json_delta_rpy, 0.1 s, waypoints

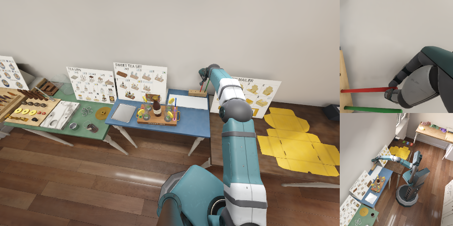R 679 522 182, 41 -11 -91, 37 93 5, 0, tips 15 37 124, 17 55 125, 6 44 71. Base. Head 44 57. Camera -10 222 792, 38 38 -84, 70 -71 0

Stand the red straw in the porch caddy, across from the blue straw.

{"arm": {"position": {"x": 0.0, "y": 0.2, "z": 0.5}, "rotation": {"roll": -0.1, "pitch": -0.1, "yaw": -0.6}, "grip": 0.01, "thumb": {"thumb_x": 1.1, "thumb_y": 10.7, "thumb_z": -3.6}, "index": {"index_x": 1.5, "index_y": -9.4, "index_z": -3.7}, "middle": {"middle_x": 0.0, "middle_y": 0.0, "middle_z": -3.5}}, "head": {"pan": -0.7, "tilt": 0.0}}
